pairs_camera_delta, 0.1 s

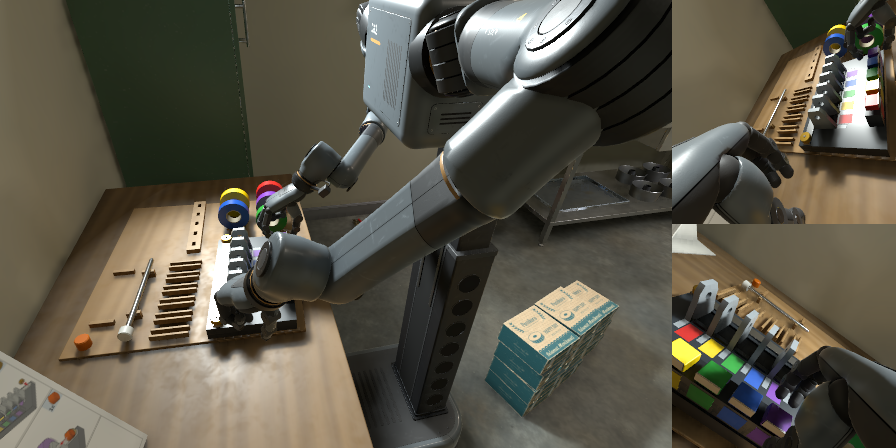R -141 24 984, -3 85 52, -99 6 -15, 42, tips 16 18 123, 26 75 125, 6 76 124, -13 41 61. L -134 167 623, -2 83 56, 81 34 -47, 32, tips 17 -22 123, 26 -71 125, 6 -72 125, -13 -41 67. Base. Camera 673, 2 -83 -56

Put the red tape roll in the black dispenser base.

R: position x=+0 y=-17 z=-10 grip=+30 thumb thumb_x=+1 thumb_y=-17 thumb_z=+0 index index_x=+2 index_y=+18 index_z=+0 middle middle_x=+0 middle_y=+18 middle_z=+0 ring ring_x=+0 ring_y=+0 ring_z=+5 | L: grip=+1 thumb thumb_x=+0 thumb_y=+1 thumb_z=+0 index index_x=+0 index_y=+0 index_z=+0 middle middle_x=+0 middle_y=+0 middle_z=+0 ring ring_x=+0 ring_y=+0 ring_z=+0 | base forward=+0 left=+0 turn_left=+0.0
